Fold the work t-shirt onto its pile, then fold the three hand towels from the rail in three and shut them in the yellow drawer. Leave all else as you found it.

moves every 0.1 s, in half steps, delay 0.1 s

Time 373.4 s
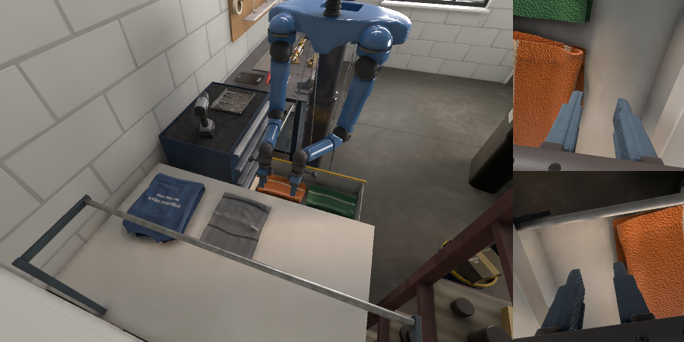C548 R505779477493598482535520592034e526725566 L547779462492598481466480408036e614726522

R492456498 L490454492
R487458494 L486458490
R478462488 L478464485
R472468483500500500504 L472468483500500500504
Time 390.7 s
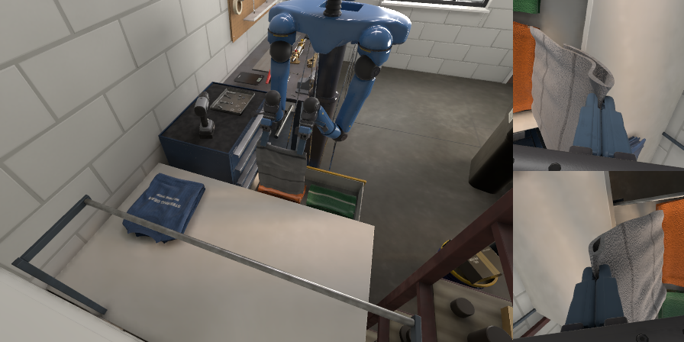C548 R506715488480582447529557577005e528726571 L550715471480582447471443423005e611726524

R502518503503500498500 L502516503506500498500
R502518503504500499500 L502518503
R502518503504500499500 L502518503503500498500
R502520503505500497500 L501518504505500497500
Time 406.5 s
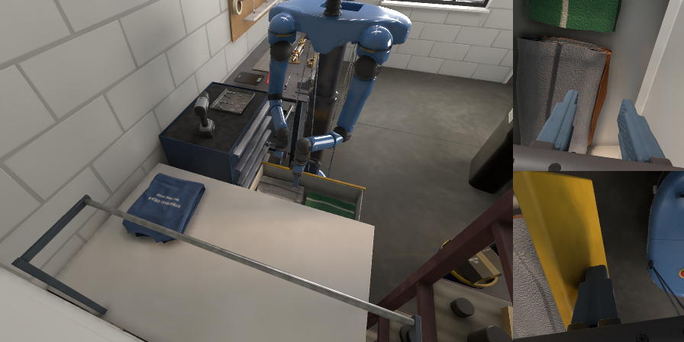C548 R528792519489595470533532589000e526721614 L549762464493598481466480408046e614726522

R488500467
R488498467494500502500
R488498467492500503500
R488498467492498503500
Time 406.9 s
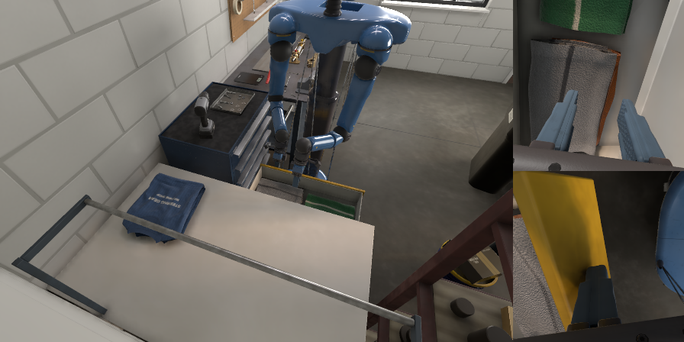C548 R526792514488594468533535588000e527722611 L549762464493598481466480408046e614726522

R488498467493498504500
R488498467493500504500
R488498467492500503500
R488498467
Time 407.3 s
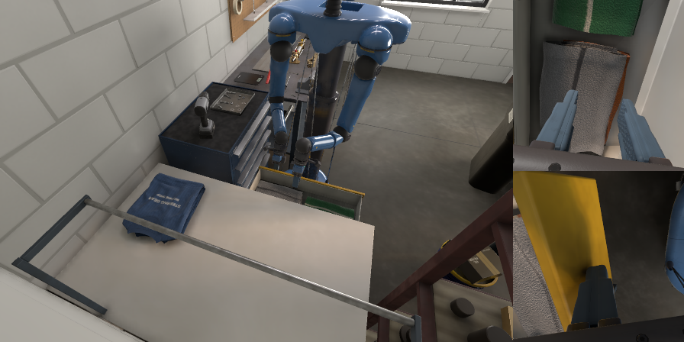C548 R524793509486592465532538587000e528723607 L549762464493598481466480408046e614726522

R489498469494500502500
R490498471494500502500
R491498475494500502500
R493498478
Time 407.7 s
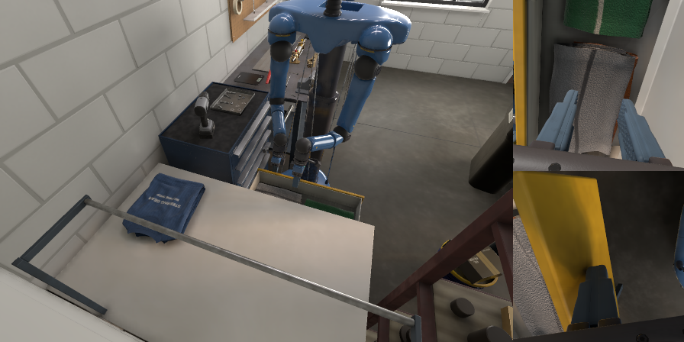C548 R522793504486591462532540586000e529724604 L549762464493598481466480408046e614726522

hold
hold
hold
R496496486495498503500
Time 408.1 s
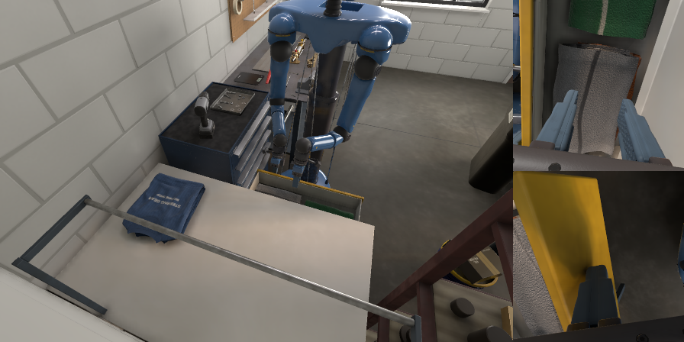C548 R522793502485591462532541585000e529724603 L549762464493598481466480408046e614726522

R495496482492498503500
R492496477
R492496474494500502500
R489496469492500503500
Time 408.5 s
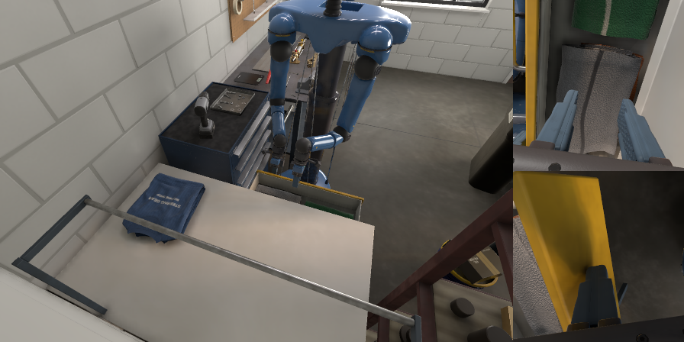C548 R521793500485590459532544584000e529724602 L549762464493598481466480408046e614726522

R489494464492498503500
R487494463492498503500
R487494463492500503500
R487494463491500504500
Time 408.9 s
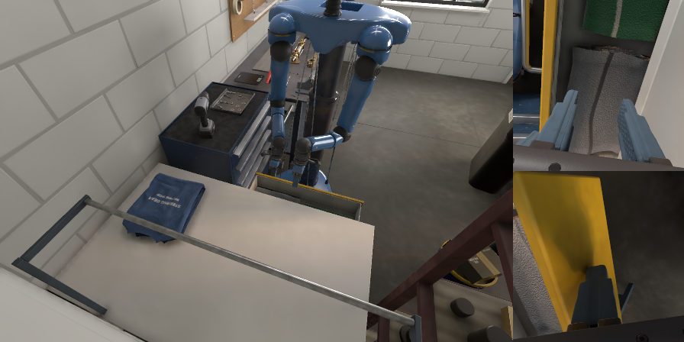C548 R519793495484589457531546583000e530725599 L549762464493598481466480408046e614726522

R487494463 L500500500
R487494463492500503500
R487492463491500504500
R487492463491498504500
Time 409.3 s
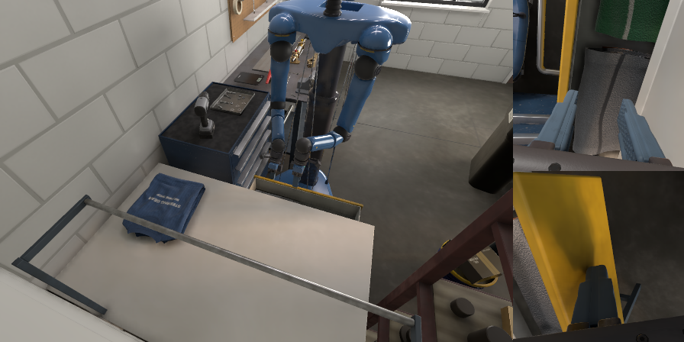C548 R517793490483587454531549581000e530726595 L549762464493598481466480408046e614726522

R487492463492498503500
R487492463492500503500
R487492463491500504500
R487490463491498504500
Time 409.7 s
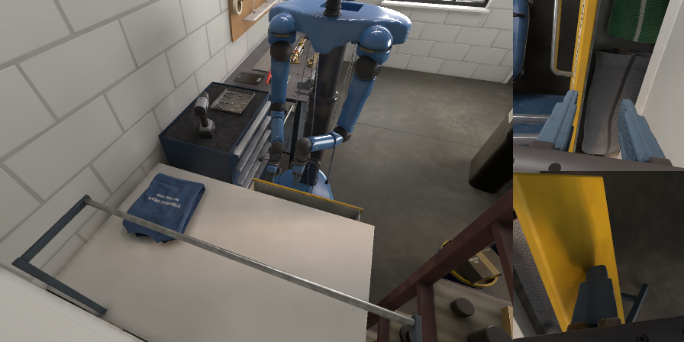C548 R515793484482585451530552580000e530726591 L549762464493598481466480408046e614726522

R489490462491498504500
R488490460491500504500
R489490462491500504500
R489490462
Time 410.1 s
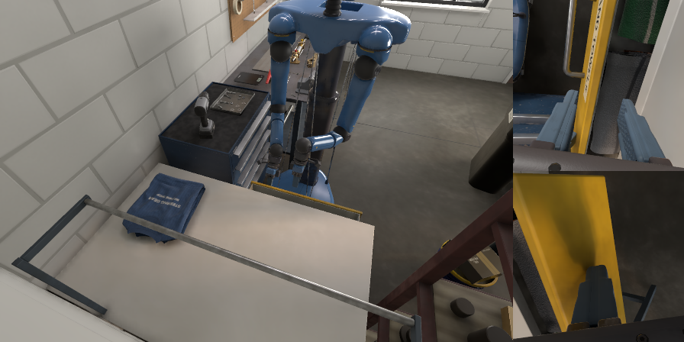C548 R513793478480583448529556578000e530727587 L549762464493598481466480408046e614726522

R489488462
R489488462493498504500
R488488460
R488488460
